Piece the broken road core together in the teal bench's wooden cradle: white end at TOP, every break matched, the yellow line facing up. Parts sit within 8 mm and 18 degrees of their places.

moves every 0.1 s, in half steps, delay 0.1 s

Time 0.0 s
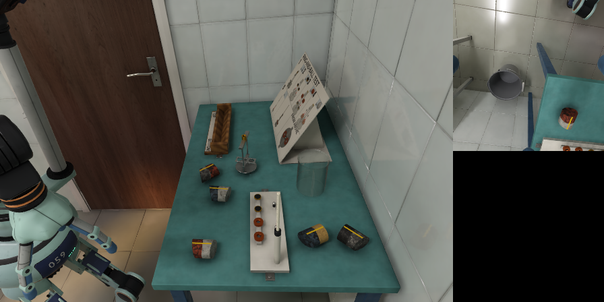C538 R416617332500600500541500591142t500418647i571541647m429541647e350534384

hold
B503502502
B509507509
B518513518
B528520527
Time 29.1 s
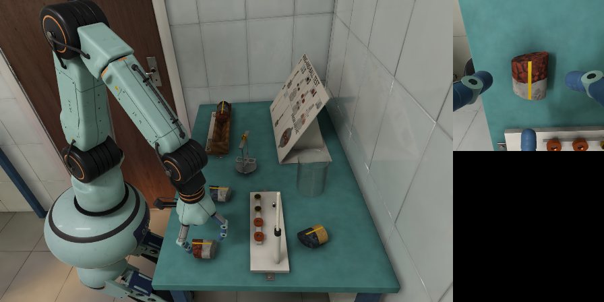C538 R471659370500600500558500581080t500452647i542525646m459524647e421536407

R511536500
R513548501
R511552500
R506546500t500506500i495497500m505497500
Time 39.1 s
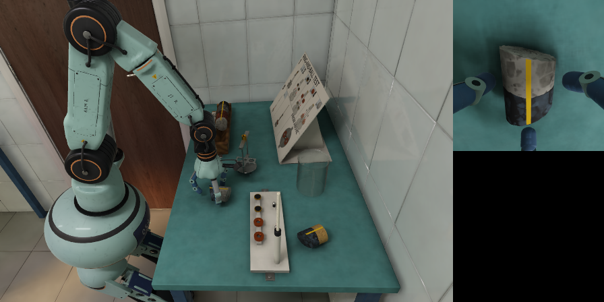C538 R474674422500600500436499423066t500460647i536521646m464521647e428538417

Rt500512500i490494500m510494500
Rt500501500i499499500m505497500
Rt500507497i492495497m506496497
Rt500513495i484489493m512493494
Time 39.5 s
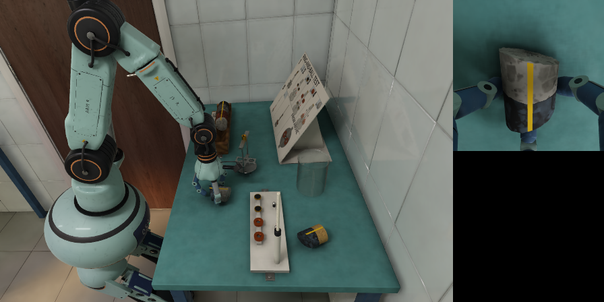C538 R474674422500600500436500423052t500465648i532519647m474515647e428538417

Rt500519493i478486491m517490491
R500498500t500517494m513492494
R500488500t500519493i481481491m510494496
R499478503500498500500
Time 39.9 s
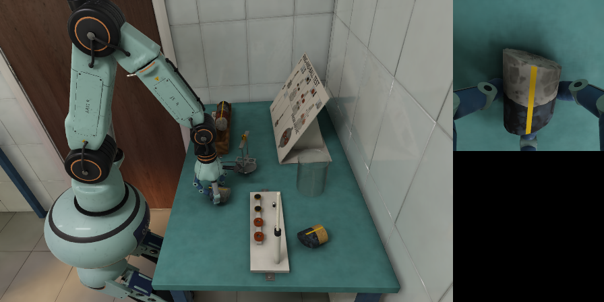C538 R474675422500600500436500423041t500467646i527521646m483510642e428538417

R493462516500490500500i483480492m509496497
R487448533500480500500i483479491
R479448556500466500500
R472454576500454500500
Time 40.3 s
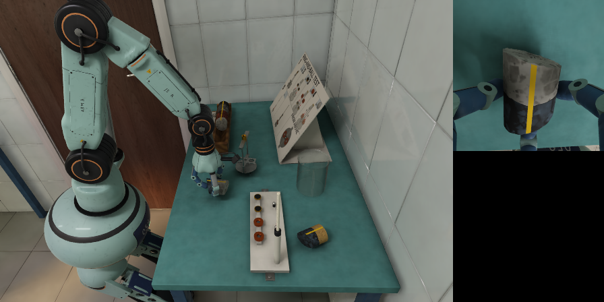C538 R472666427500600500444500417041t500467646i528520646m484510642e418535417

R468460588500446500500
R471464595501442502500i482478490
R477472599501442502500
R483478604503442501500
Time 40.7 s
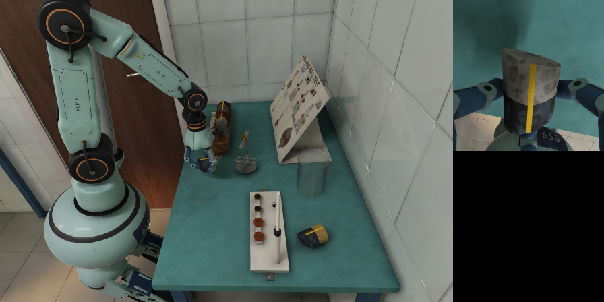C538 R466657447500600498482498402041t500467646i528519646m484510642e413533418

R492486604503440501500
R501490607503438501500i483477490
R511496605503440501500
R521498603503440501500
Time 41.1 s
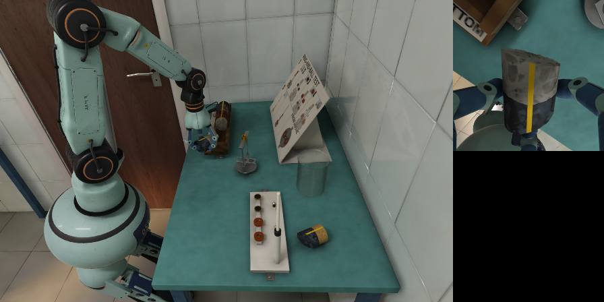C538 R465655469500600499527499404041t500467646i529518646m485510642e420535425

R531502602503440501500
R538504597503440501500
R541506593503440501500m505496497
R539506583503446501500
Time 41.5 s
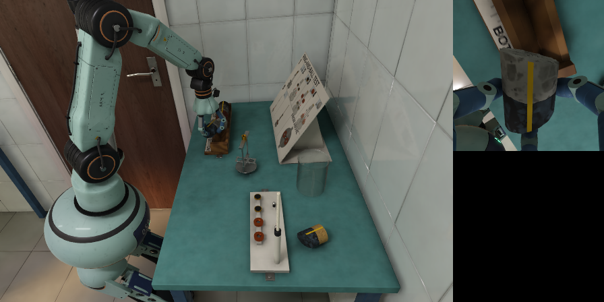C538 R472655491500600499567499425041t500467646i530518646m485510642e430542439

R529504562502460499500
R517502538502476499500
R507502519502488499500
R502500506502496499500
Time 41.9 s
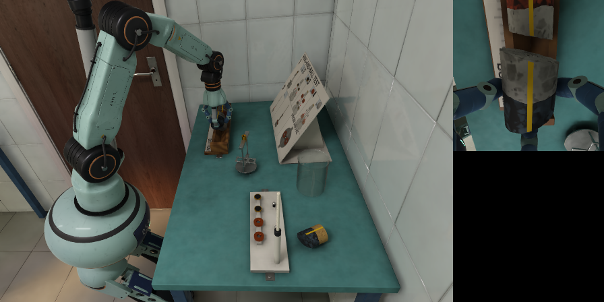C538 R477656502499600499584500445041t500467646i530518646m485510642e434546445

hold
Ri482477489m504497498
R502500499
R501506497
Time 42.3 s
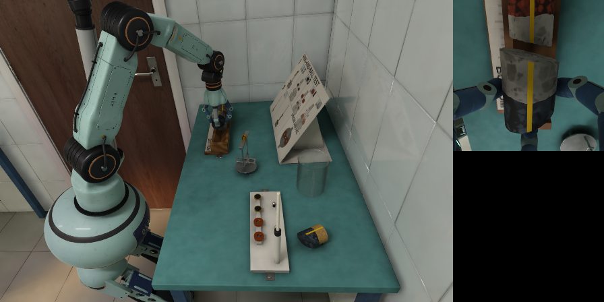C538 R477656503500600499584500446041t500467646i530518646m485510642e434546445

R500516496
R500528496
R500538496
R500542500
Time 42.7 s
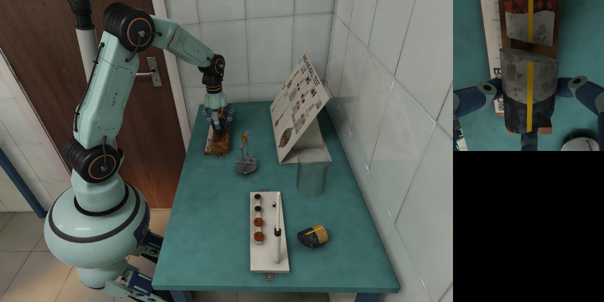C538 R477660502500600499584500446041t500467646i530518646m485510642e435547446

R500536504m503496499
R500524506
R500516506t500515496i483486493m502497499
R500508504t500505499i495494498m501499499
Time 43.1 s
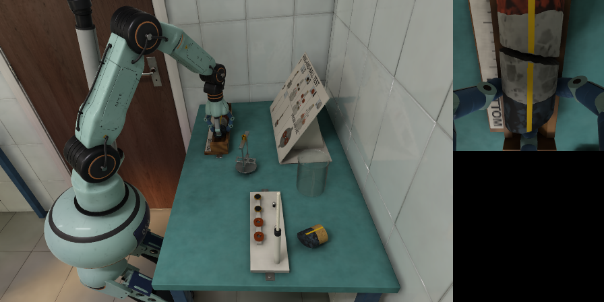C538 R478668503500600499584500446042t500467646i530518646m484510643e438550450

R500504504t500499500i501500500m500501499
Rt500497500i503501500m498502500
Rt500495500i505501500m496502500
Rt500484500i515506500m477512503
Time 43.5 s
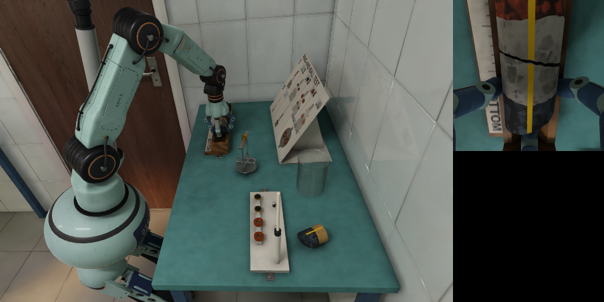C538 R478669503500600500584500446046t500464647i530520646m483512643e438551450

Rt500482499i517507500m474514503
Rt500489500i517508500m480510503
Rt500499500i509504500m491504501
R500496500t500504500i498499500
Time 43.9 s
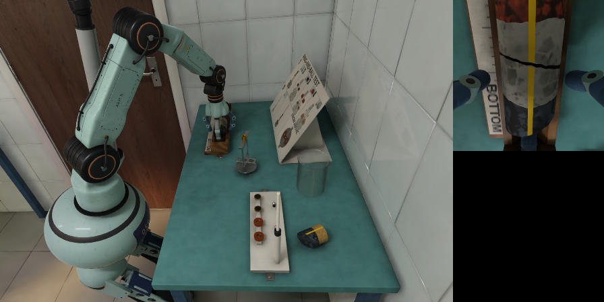C538 R477669504500600500584500446086t500448646i547527646m459524646e438551450

R500488500t500503500i494497500
R499474498
R502456493m500501500
R502438482499500498500
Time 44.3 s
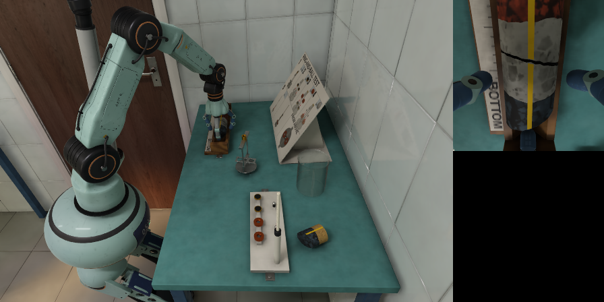C538 R477665503500600500584500446081t500451646i543525646m459523646e436548448

R502432463500500496500
R503430443500500494500
R507430426499500492500
R508434417499502492500
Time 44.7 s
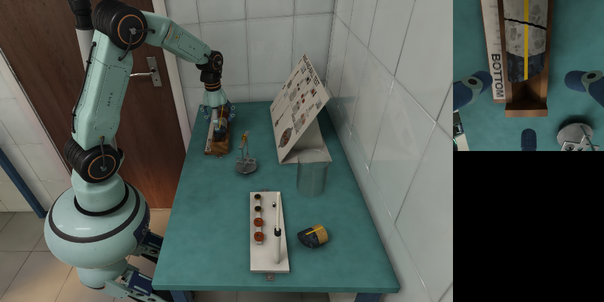C538 R478652496503600500584498446080t500452646i542524646m459524646e430542439

R511440412499502492500
R514444411499500492500
R520452408497500493500
R526462402497502493500
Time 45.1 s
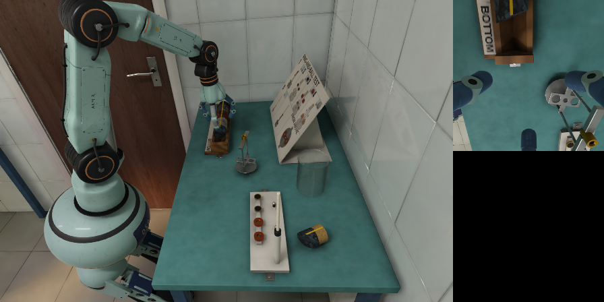C538 R481637475510599501583492446080t500452646i542524646m459524646e416534421

R531474400499502492500
R538484399499502492500
R542496400497500493500
R546506404496500491500
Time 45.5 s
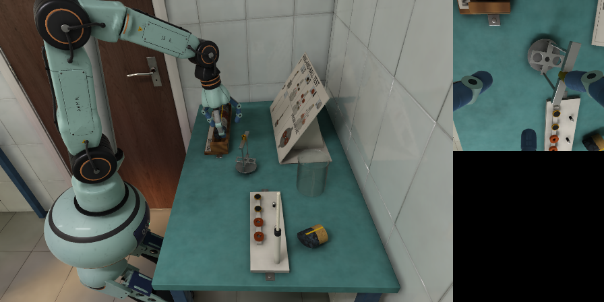C538 R488632453516599501582487445080t500452646i542524646m459524646e409533416

R551514405498502490500
R553520406499502492500
R557526411497500493500
R561532414497500493500
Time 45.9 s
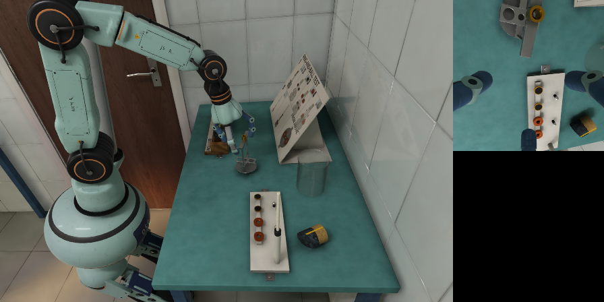C538 R499635433522598500581482444080t500452646i542524646m459524646e412533416

R563536413499502492500
R562536418499502492500
R565538421499502492500
R566538422498500490500
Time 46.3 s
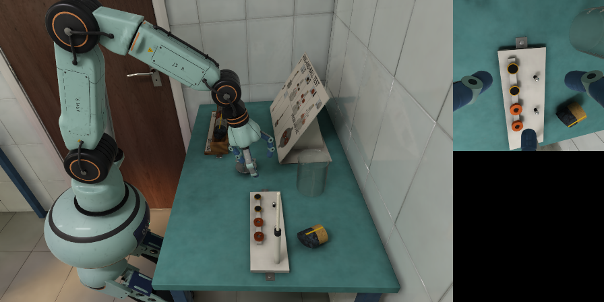C538 R511642416526597500580479444080t500452646i542524646m459524646e421536416

R568538422498500490500
R568538422498502490500
R570538421498502490500
R570538421499500492500
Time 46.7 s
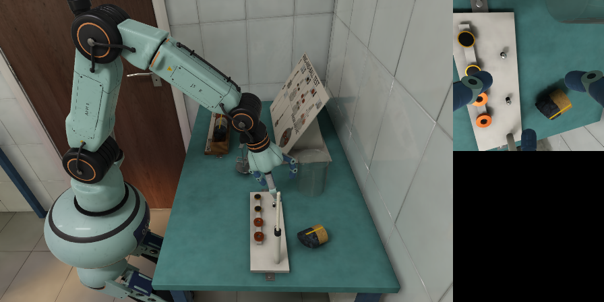C538 R527651397532595500578473443080t500452646i542524646m459524646e438543410

R566536427499500492500
R558534434499502492500
R544526448499502492500
R526516468
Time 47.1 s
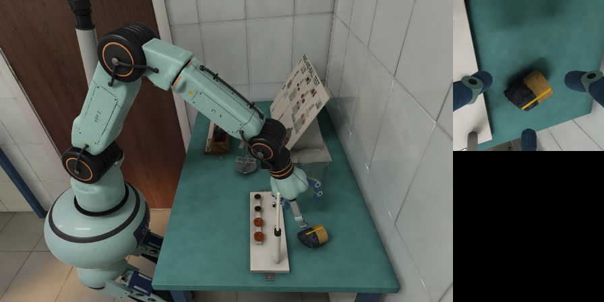C538 R540657383537593499576470443080t500452646i542524646m459524646e448550404

R511508485
R505502496
hold
hold
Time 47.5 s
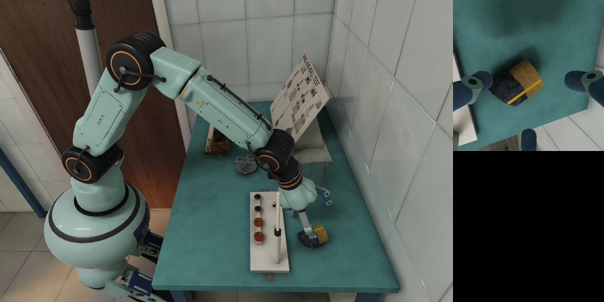C538 R543659379539592499576468443080t500452646i542524646m459524646e451553402

R503512501
R507524502
R513540501
R518550502499502498500
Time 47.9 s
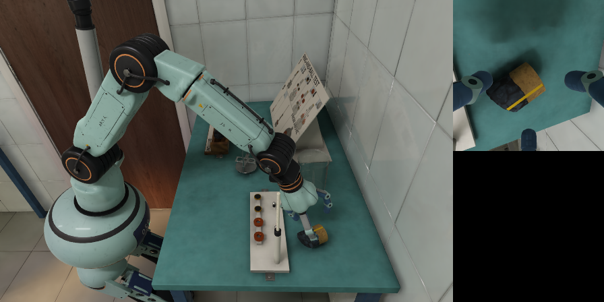C538 R544662379539592499576468443080t500452646i542524646m459524646e452554402

R517548500
R515538500t500506500i495497500m505497500
R509522501t500512500i490494500m510494500
R504510500t500512500i490494500m510494500
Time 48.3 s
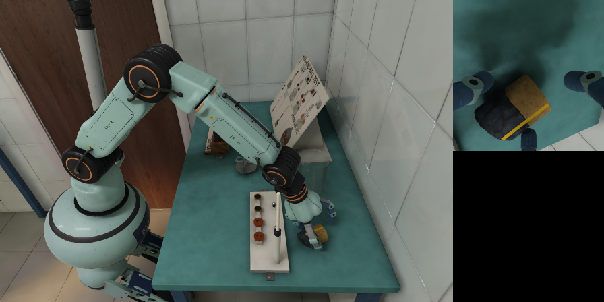C538 R548672379539592498575467442071t500457646i538522646m462522646e459560400

R502502499t500512500i490494500m510494500
Rt500512500i490494500m498501500
Rt500499500i490494500
Rt500502499i497499499m506496498
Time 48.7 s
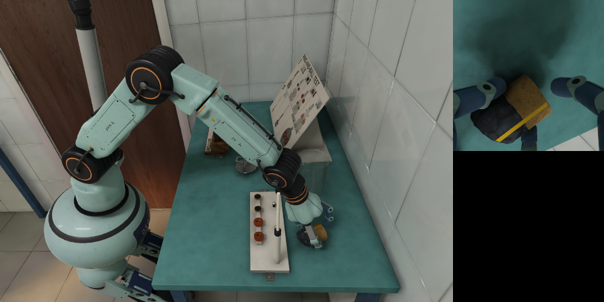C538 R548672379539592498575467442053t500468647i526515646m465521647e459561400

Rt500506497i492495496m519488494
Rt500518494i484491492m526484491
R500498500t500521493i483490492m523485492
R500488500i487493495m518484493
